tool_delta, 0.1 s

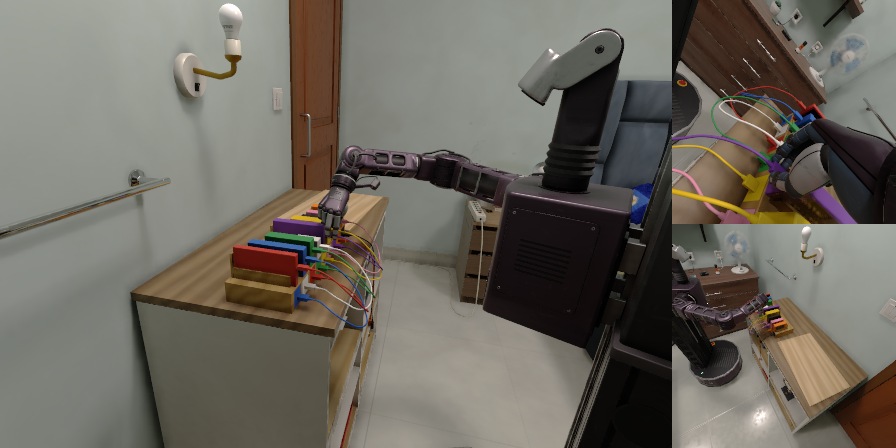R 2 332 834, -15 99 1, -32 -4 -95, 8, tips 13 27 104, 21 47 106, 5 48 105, -8 36 47, -18 35 43. Base. Camera 1214, 1 34 94, 100 -3 0

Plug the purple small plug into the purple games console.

R496501501500500500492t503518493i498490496m500492496r500500500l500500500 B500500500
